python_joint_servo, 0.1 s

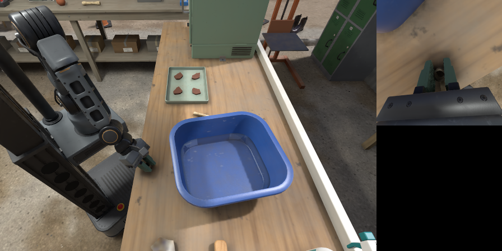R joints 89 10 140 117 14 46, 105 -399 28, 22 -58 -79, -93 -36 0, 19. Torso joints 444. Camera -27 -747 677, 45 45 -77, 71 -71 -1
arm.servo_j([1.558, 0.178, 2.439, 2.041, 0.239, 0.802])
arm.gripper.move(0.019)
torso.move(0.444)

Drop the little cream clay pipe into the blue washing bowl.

arm.servo_j([1.549, 0.156, 2.447, 2.073, 0.224, 0.803])
arm.gripper.move(0.000)
